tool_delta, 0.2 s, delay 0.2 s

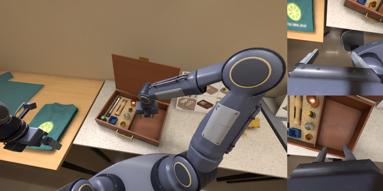R 18 578 326, 0 100 7, 100 0 3, 54. L -392 464 135, 0 100 0, 99 0 -11, 110. Base. Head -14 50. Camera 765, 0 77 64, 100 0 0

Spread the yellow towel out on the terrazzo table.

R486602449501496472504 L500501500500500500500 B500500500
